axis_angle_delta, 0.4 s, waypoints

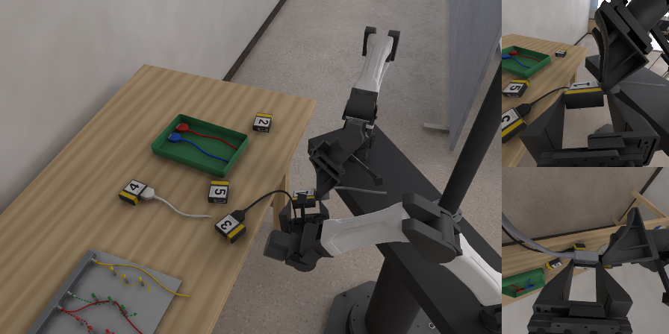R 288 -141 164, 73 0 -69, 47 73 50, 39. L 345 -127 169, -48 -81 -34, -88 45 16, 75. Camera 724 499 1096, -24 -64 -73, -92 39 -4

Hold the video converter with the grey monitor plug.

right position: -0.1 0.1 0.0; rotation: 0.15 0.69 0.71 0.2; gripper: 2.9
left position: 0.0 0.0 -0.2; rotation: -0.17 -0.04 0.98 0.3; gripper: 5.0
